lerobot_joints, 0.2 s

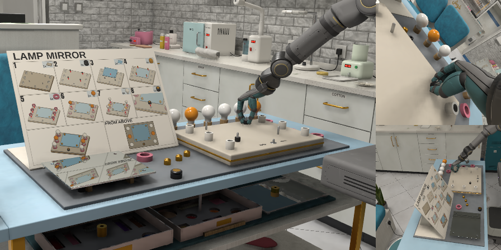R joints 12 30 24 107 -46 12 37, 553 95 894, 0 0 -100, 98 18 0, 8, tips 12 29 104, 20 49 105, 5 49 105. Torso joints 537. Base. Camera -532 1096 1234, 79 -56 -24, -57 -82 4
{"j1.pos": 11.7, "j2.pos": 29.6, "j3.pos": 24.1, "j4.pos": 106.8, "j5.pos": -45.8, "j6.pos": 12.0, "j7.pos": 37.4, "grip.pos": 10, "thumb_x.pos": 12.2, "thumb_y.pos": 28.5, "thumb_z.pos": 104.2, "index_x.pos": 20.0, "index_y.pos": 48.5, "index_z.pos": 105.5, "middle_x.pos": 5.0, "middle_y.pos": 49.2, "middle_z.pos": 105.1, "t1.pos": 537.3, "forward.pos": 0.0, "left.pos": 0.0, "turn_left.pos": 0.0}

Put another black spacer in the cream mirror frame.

{"j1.pos": 12.0, "j2.pos": 29.7, "j3.pos": 24.5, "j4.pos": 106.7, "j5.pos": -45.6, "j6.pos": 12.1, "j7.pos": 37.0, "grip.pos": 8, "thumb_x.pos": 12.2, "thumb_y.pos": 27.5, "thumb_z.pos": 104.2, "index_x.pos": 20.0, "index_y.pos": 49.5, "index_z.pos": 105.5, "middle_x.pos": 5.0, "middle_y.pos": 50.2, "middle_z.pos": 105.1, "t1.pos": 537.3, "forward.pos": 0.0, "left.pos": 0.0, "turn_left.pos": 0.0}
